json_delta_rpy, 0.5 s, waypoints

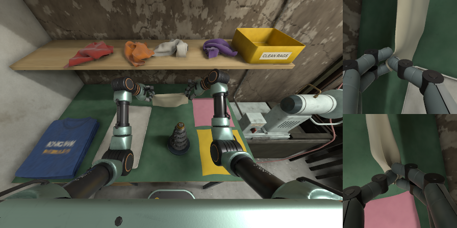R 676 -99 937, 45 46 -76, 89 -13 45, 0, tips 0 -13 143, 12 -3 145, -12 1 142. L 656 122 926, 52 -37 -77, -84 -10 -53, 0, tips 0 -8 141, 12 -18 146, -12 -20 145. Base. Head 0 52. Camera 130 0 1416, 62 0 -79, 0 -100 0

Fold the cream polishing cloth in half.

{"right": {"position": {"x": -16.3, "y": -0.1, "z": -26.9}, "rotation": {"roll": -1.0, "pitch": 0.6, "yaw": 0.0}, "thumb": {"thumb_x": 0.0, "thumb_y": 14.5, "thumb_z": -7.0}, "index": {"index_x": 0.0, "index_y": -12.1, "index_z": -6.6}, "middle": {"middle_x": 0.0, "middle_y": -4.9, "middle_z": -2.3}}, "left": {"position": {"x": -17.1, "y": -0.8, "z": -25.8}, "rotation": {"roll": 0.5, "pitch": 0.6, "yaw": 0.5}, "thumb": {"thumb_x": 0.0, "thumb_y": -9.9, "thumb_z": -6.2}, "index": {"index_x": 0.0, "index_y": 14.4, "index_z": -5.0}, "middle": {"middle_x": 0.0, "middle_y": 7.6, "middle_z": -2.5}}, "base": {"forward": -0.1, "left": -0.1, "turn_left": 0.0}}
